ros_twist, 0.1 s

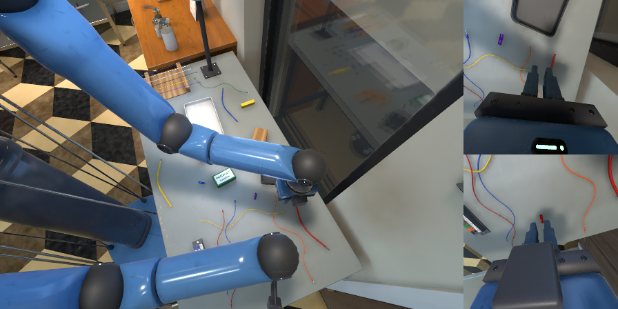R 531 -19 62, 0 0 -100, 93 38 0, 15. L 572 162 65, 0 0 -100, 94 34 0, 15. Base. Camera 482 -52 717, -15 44 -89, 97 22 -6

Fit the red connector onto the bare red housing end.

right_twist: {linear: {x: -0.005, y: 0.013, z: -0.123}, angular: {x: 0.00, y: 0.00, z: 0.00}}
right_gripper: {position: 0.015}
left_twist: {linear: {x: 0.081, y: 0.014, z: -0.097}, angular: {x: 0.00, y: 0.02, z: 0.09}}
left_gripper: {position: 0.015}
cmd_vel: {linear: {x: 0.000, y: 0.000}, angular: {z: 0.00}}
